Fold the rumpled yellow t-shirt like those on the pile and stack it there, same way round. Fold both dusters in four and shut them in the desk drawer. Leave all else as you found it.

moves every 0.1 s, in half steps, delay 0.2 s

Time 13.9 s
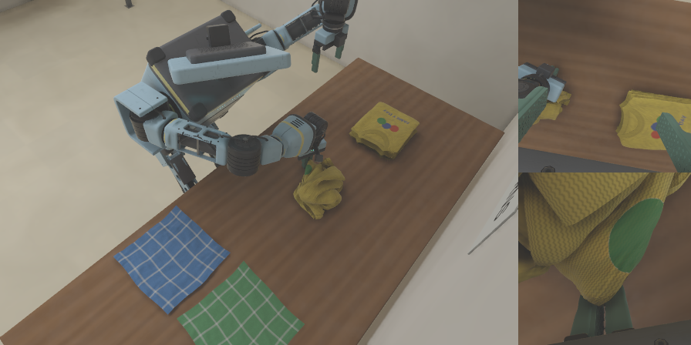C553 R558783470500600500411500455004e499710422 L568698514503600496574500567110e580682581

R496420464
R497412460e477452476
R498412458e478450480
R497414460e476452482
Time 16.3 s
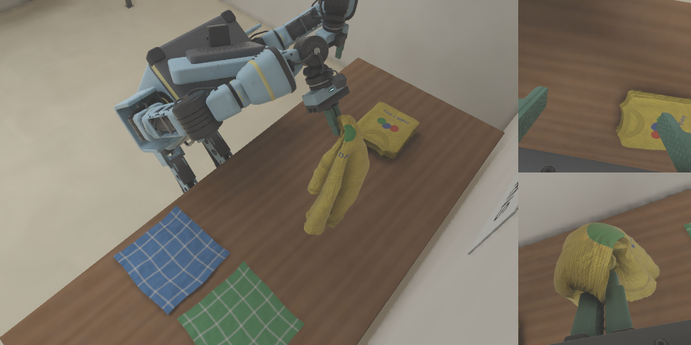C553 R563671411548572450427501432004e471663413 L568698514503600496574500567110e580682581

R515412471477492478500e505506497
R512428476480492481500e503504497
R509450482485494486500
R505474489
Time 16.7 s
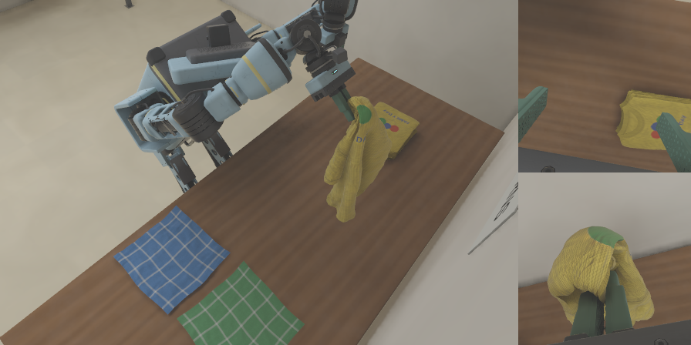C553 R566654405560556443431501428004e472665413 L568698514503600496574500567110e580682581

R500490498497500497500
hold
hold
hold
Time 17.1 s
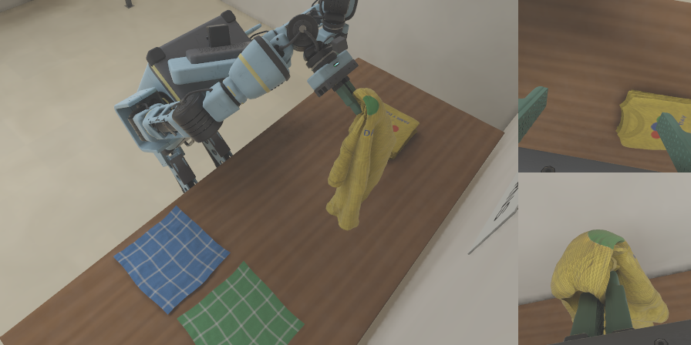C553 R567649403563550441432500427004e472664413 L568698514503600496574500567110e580682581

hold
hold
hold
hold
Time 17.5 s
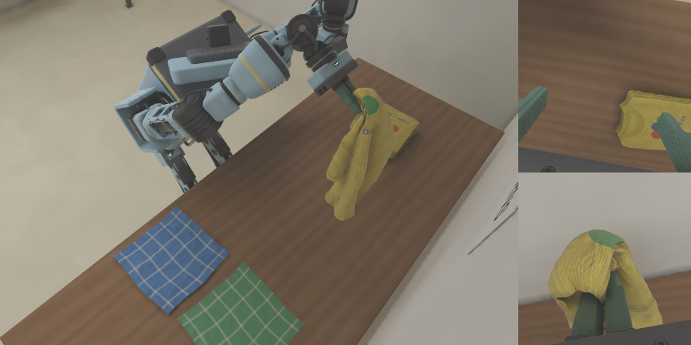C553 R567649403563550441432500427004e472664413 L568698514503600496574500567110e580682581

hold
hold
hold
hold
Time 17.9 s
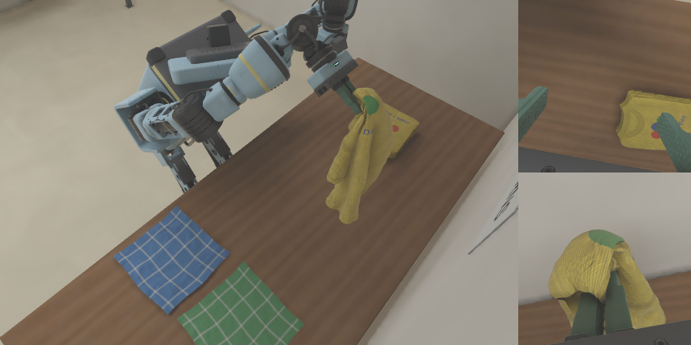C553 R567649403563550441432500427004e472664413 L568698514503600496574500567110e580682581

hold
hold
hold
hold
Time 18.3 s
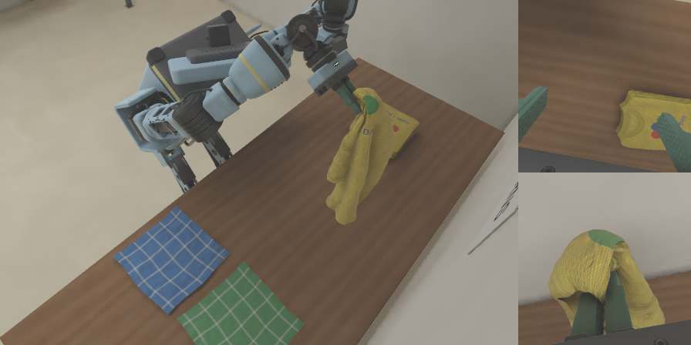C553 R567649403563550441432500427004e472664413 L568698514503600496574500567110e580682581

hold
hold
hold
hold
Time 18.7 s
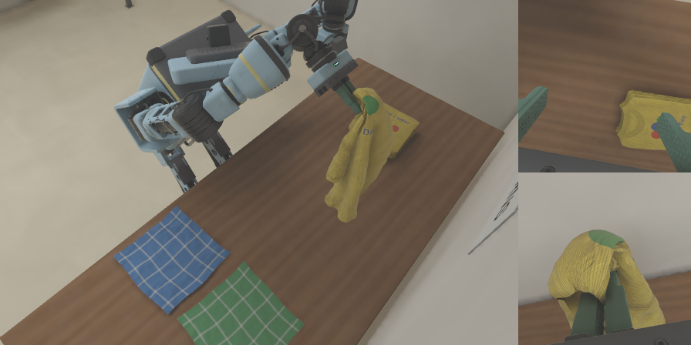C553 R567649403563550441432500427004e472664413 L568698514503600496574500567110e580682581

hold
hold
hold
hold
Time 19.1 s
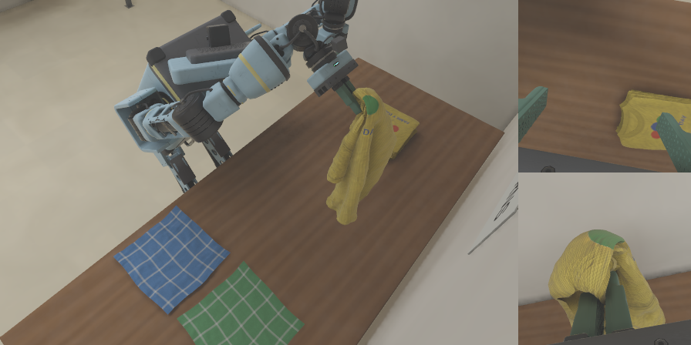C553 R567649403563550441432500427004e472664413 L568698514503600496574500567110e580682581

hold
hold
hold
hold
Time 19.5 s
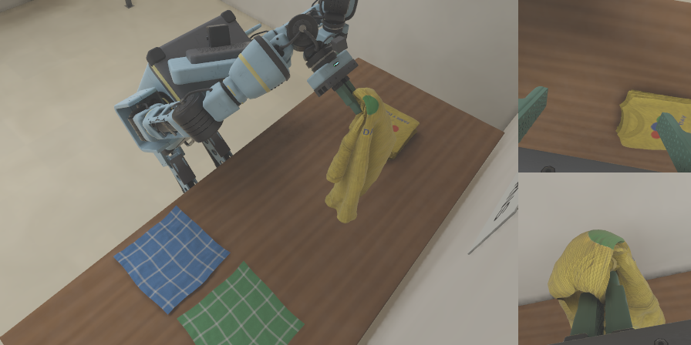C553 R567649403563550441432500427004e472664413 L568698514503600496574500567110e580682581

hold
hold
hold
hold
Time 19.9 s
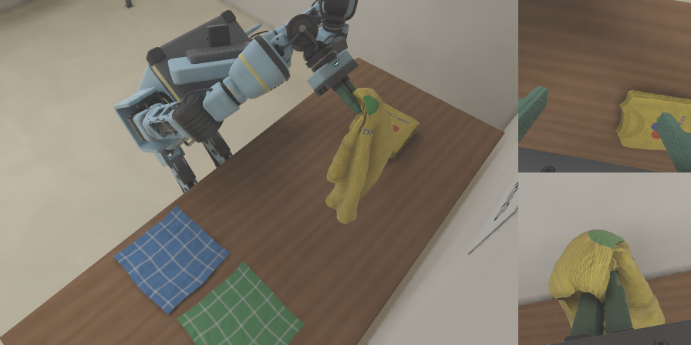C553 R567649403563550441432500427004e472664413 L568698514503600496574500567110e580682581

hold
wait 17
R502500500500498500500
R506504510500492500500
R511508523500484502500
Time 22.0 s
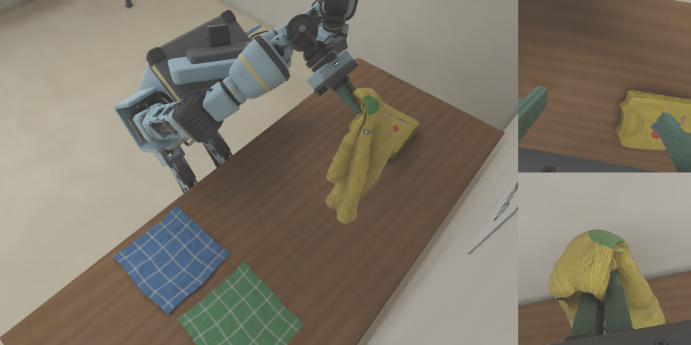C553 R567649403564550441432500426004e472664413 L568698514503600496574500567110e580682581

R518512537501476504500
R524516547501470506500
R527518552501466506500
R525518551501464504500
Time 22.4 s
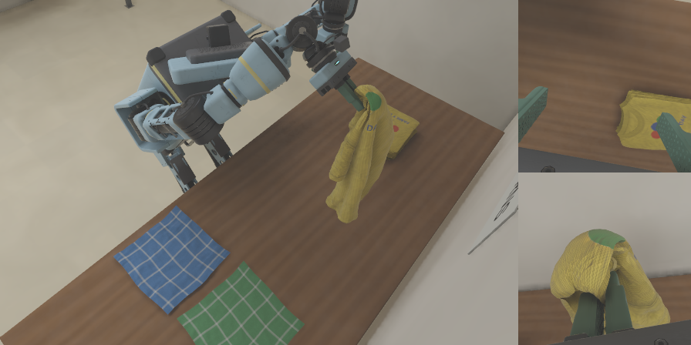C553 R570652411571553453446498416004e473666412 L568698514503600496574500567110e580682581

R524518553501464504500
R524518553501466506500
R524518553501466506500
R522516553501466506500
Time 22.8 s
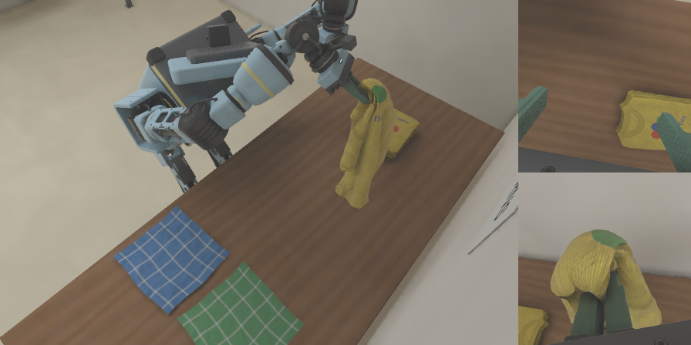C553 R576656422578556473469497405004e476670411 L568698514503600496574500567110e580682581

R521518550501466506500e517510508
R522518553501466504500e518510511
R523518551501466504500
R522518553501466506500
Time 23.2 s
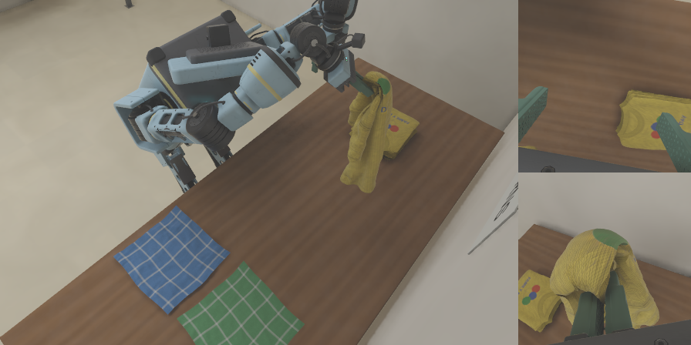C553 R581660434580560494495497400004e480673413 L568698514503600496574500567110e580682581

R520518552501466506500
R518518552501466506500
R518518552501466506500
R518520552501466504500
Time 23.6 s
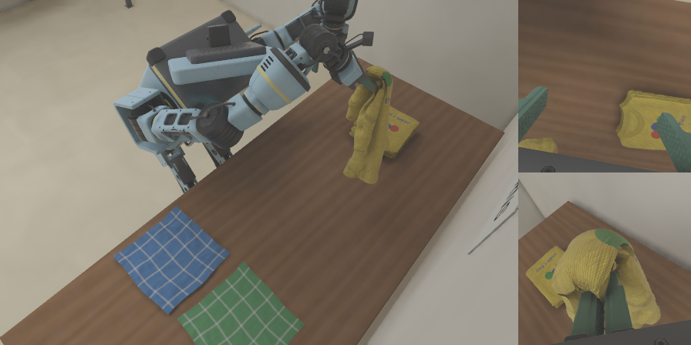C553 R585664446576564515521498402004e486676418 L568698514503600496574500567110e580682581

R512528550501466506500
R505538547500468508500
R495552546496470509500e511514505
R488562542493472511500e503506495
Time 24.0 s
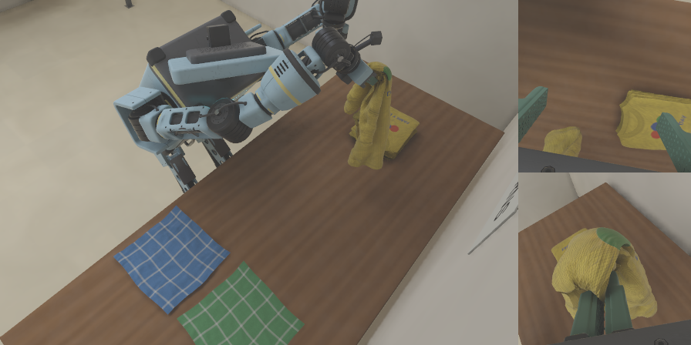C553 R588670457566567533545500411004e492679425 L568698514503600496574500567110e580682581

R484558531493478511500
R485546521496484509500
R491526512497490505500
R497508505500496502500
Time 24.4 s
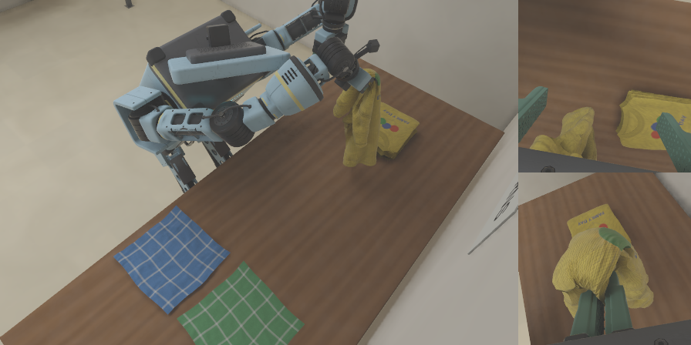C553 R585682464554574540559500420004e493682423 L568698514503600496574500567110e580682581

hold
hold
hold
hold
